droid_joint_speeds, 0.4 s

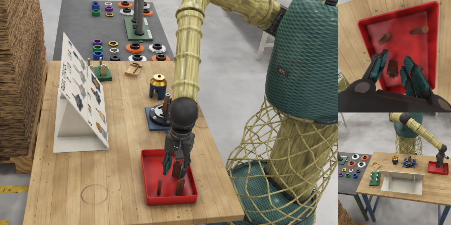R joints 116 -3 45 80 -48 -55 18, 784 166 54, 0 1 -100, 65 -76 -1, 42. Torso joints 602. Camera 1306 866 906, -45 -67 -58, -86 50 10

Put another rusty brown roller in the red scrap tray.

[0.00, 0.00, 0.00, 0.00, 0.00, 0.00, 0.00, 0.62, 0.000]
